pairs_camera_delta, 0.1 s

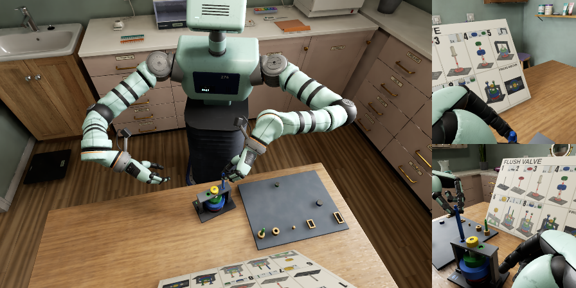R -165 91 719, 61 12 78, 55 64 -53, 21, tips 13 16 105, 13 63 105, 5 36 62. L 25 96 691, -68 47 56, 1 -76 65, 0, tips 13 -29 105, 14 -46 106, 5 -38 54. Base. Camera 772, 1 -64 -77

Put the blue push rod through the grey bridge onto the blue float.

R: position x=+0 y=+0 z=+0 rotation rx=+0.0 ry=+0.0 rz=+0.1 grip=+1 thumb thumb_x=+0 thumb_y=+0 thumb_z=+0 index index_x=+0 index_y=+0 index_z=+0 middle middle_x=+0 middle_y=+0 middle_z=-1 | L: position x=+0 y=+2 z=+3 thumb thumb_x=+1 thumb_y=-8 thumb_z=-3 index index_x=+2 index_y=+8 index_z=-3 middle middle_x=+0 middle_y=+0 middle_z=+0 | base forward=+0 left=+0 turn_left=+0.0
